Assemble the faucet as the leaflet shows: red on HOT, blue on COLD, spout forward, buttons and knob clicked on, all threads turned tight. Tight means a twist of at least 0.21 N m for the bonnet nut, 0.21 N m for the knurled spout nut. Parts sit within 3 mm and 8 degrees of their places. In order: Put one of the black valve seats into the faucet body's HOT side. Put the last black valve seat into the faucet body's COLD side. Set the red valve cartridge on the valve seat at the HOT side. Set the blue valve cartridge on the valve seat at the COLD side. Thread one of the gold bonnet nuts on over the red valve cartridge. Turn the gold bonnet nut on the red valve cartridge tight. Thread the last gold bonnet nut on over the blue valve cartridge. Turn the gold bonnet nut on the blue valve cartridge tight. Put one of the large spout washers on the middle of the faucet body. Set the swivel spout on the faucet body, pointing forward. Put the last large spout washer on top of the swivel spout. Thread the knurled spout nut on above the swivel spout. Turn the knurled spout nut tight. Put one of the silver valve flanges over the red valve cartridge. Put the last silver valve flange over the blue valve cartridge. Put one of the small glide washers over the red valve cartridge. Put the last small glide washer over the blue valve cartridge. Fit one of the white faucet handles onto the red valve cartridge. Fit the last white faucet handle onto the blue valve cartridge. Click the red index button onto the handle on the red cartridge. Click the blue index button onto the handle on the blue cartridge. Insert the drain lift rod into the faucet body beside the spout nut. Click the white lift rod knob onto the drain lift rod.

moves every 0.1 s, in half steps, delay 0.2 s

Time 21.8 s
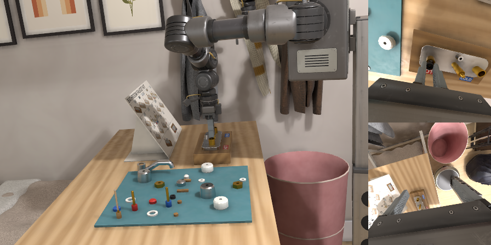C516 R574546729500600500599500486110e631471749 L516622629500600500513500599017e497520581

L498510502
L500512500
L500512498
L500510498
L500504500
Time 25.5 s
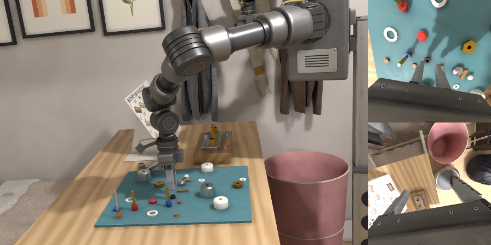C516 R574546728500600500599500486110e631471750 L478637545500600500513500599027e501527504

hold
hold
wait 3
L500508500
L500514500
L500520500
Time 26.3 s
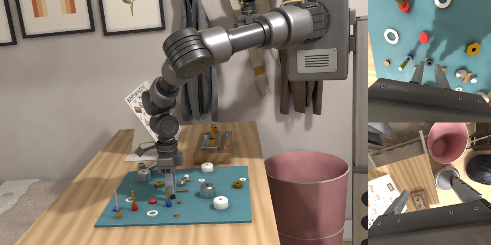C516 R573546729500600500599500486110e631471750 L478638545500600500513500599027e501528504

L500518500
L502514500
L500510500
hold
hold
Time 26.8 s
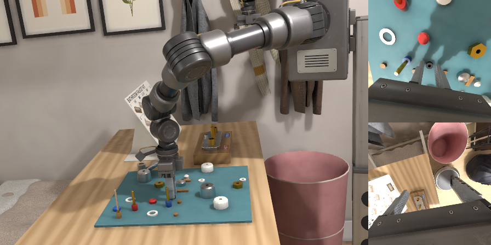C516 R573546729500600500599500486110e631471750 L478641545500600500513500599027e500530505

hold
L500500500500502500486
hold
hold
hold
hold
